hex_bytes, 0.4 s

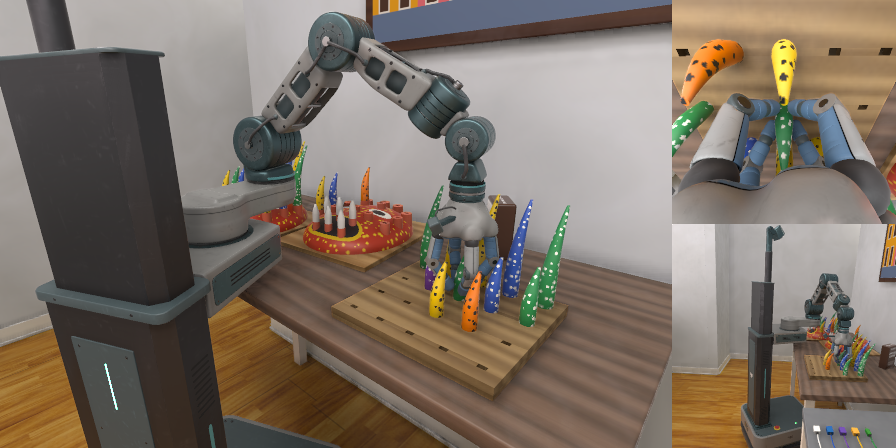R 221 345 676, 0 100 0, 2 0 100, 23, tips 0 -20 158, 20 0 158, 0 21 158, -21 0 158. Base. Camera 1203, -1 32 95, 100 3 0

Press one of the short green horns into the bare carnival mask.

8008007F1800800800FA08008D47796AA8007168006B371694280071B800800800
